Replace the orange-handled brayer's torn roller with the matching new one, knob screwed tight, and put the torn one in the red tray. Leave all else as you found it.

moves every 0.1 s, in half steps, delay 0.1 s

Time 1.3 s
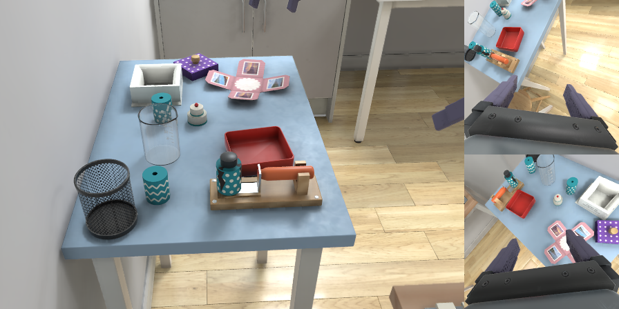C537 R523594512472581448421512560094e577556611 L595610412449576540586541530094e690545424

hold
B504497500
B514490500
B527481499
B537474499
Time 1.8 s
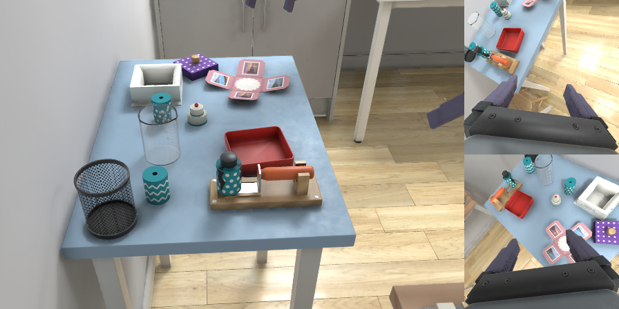C537 R518594515472581448421512560094e571556615 L590610415449576540586541530094e683545428

B542471499
B540472499
B533476499
B523483500
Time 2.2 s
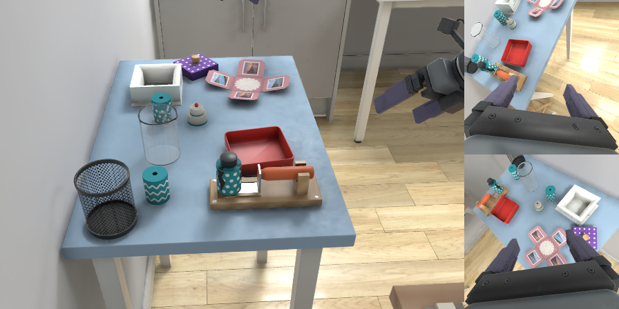C537 R499593528472581448421512560094e554556627 L570610428449576540586541530094e665545439

B510493500
hold
hold
hold
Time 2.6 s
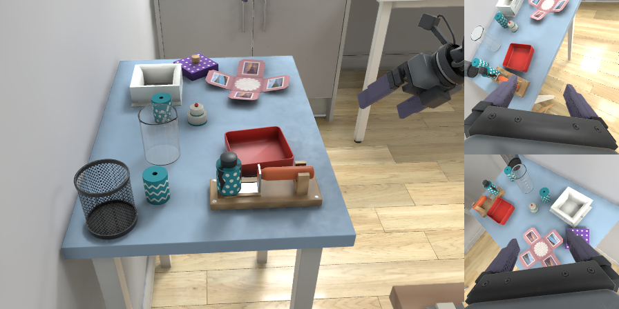C537 R497594529472581448421512560094e551556628 L569610429449576540586541530094e663545441

hold
hold
hold
L484496496482524509460
L468492493465548519460
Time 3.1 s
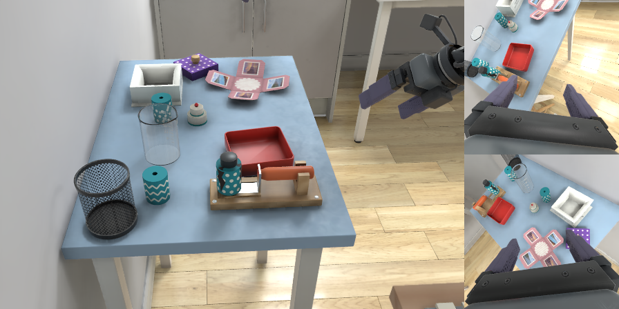C537 R497594529472581448421512560094e551556628 L568610429450577540586543527094e662545439

L458492491455564525460
L456498491451572526462
L456500491451576526500
L458500491451578526500
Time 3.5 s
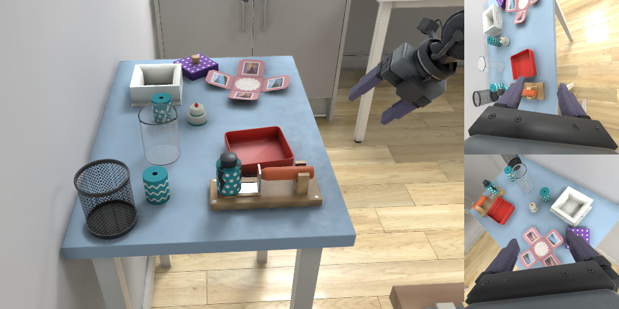C537 R497594529472581448421512560094e551556628 L559609427454581537575557466054e656546427

L460502491451580526500
L460504491453580523500
L462504491455580523500
L464502491457582521500
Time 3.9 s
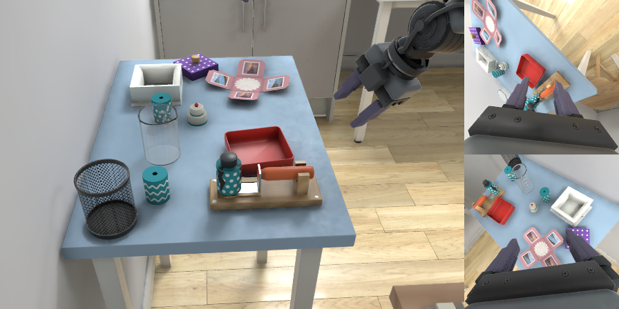C537 R497594529472581448421512560094e551556628 L549610425460586532525544414051e648545415

L466502491457584519500
L464502491459584519500
L464504493461584517500
L466504491463586517500
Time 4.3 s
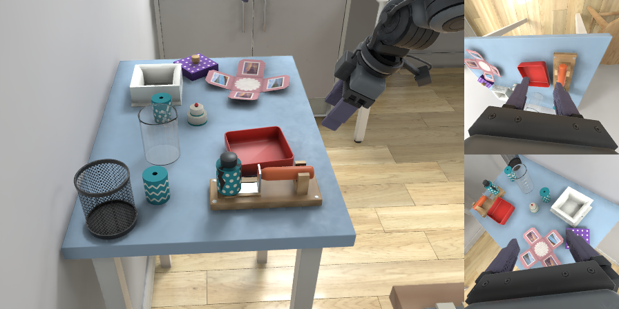C537 R497594529472581448421512560094e551556628 L542610423466590527461513409051e636541402

L466504491463588517500
L466504493464588515500
L466504493466588513500
L466502491466590513500
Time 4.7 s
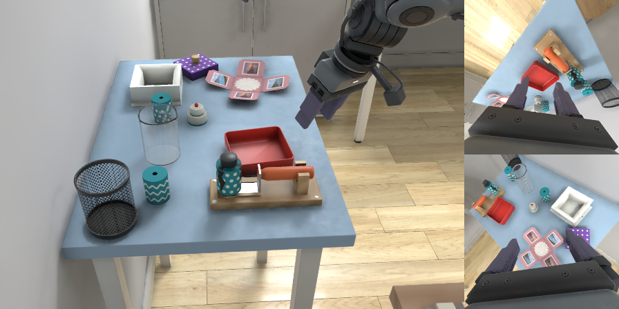C537 R497594529472581448421512560094e551556628 L534611421472593523412485455051e623536392

L468502491468590511500
L466502493470590511500
L466504493472590509500e433474476
L466504493474590507500e433484484
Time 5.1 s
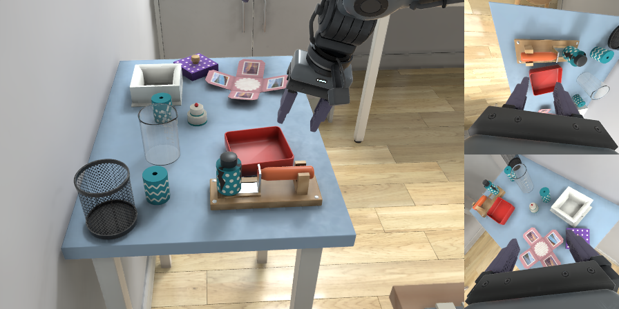C537 R497593529472581448421512560094e551556628 L526612420478596517407474527051e608528384

L466504491476592507500e436496494
L466504491476592505500e444510502
L466504493478592505500e444514506
L464504493480594503500e440502504
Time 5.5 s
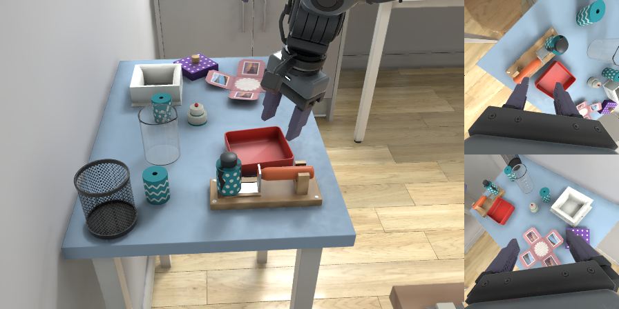C537 R497594529472581448421512560094e551556628 L519613418485598512449482584051e594529384

L462502491482594501500e436492502
L460502491482594501500e436488504
L462504491484594500500e436492508
L458504491486594498500e436492510
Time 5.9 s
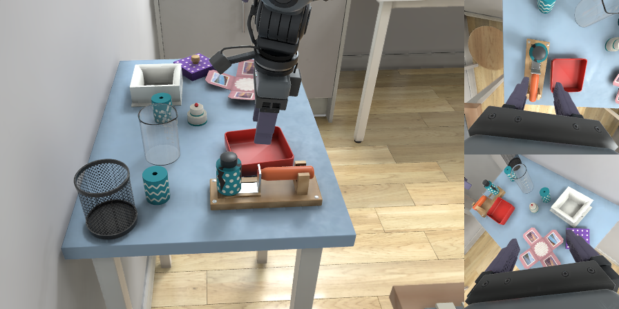C537 R497593529472581448421512560094e551556628 L510614416491599507519495598051e580527385

L456504491488594496500e432490514
L456504491490594494500e432484516
L456504491492588494500e437484518
L460504491492574496500e443482518
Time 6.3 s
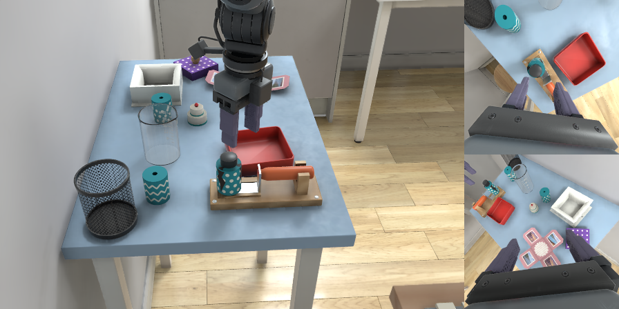C537 R497593529472581448421512560094e551556628 L500615414498600503579500561051e565525389

L476502495496544498500e466488511
Le488492502
hold
L500500502500500500500
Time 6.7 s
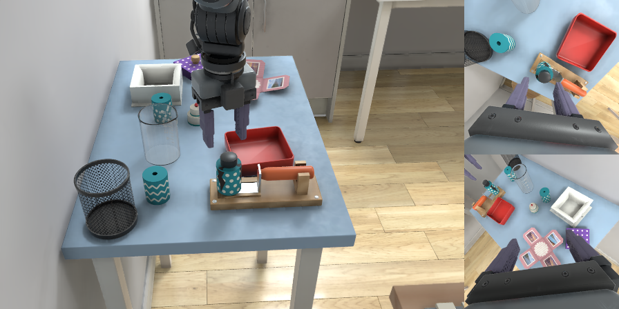C537 R497594529472581448421512560094e551556628 L496616412500600500593500538051e561522390

L500502502500502500500
L504518502500516500500
L510534502500532500500
L510546504500544500500
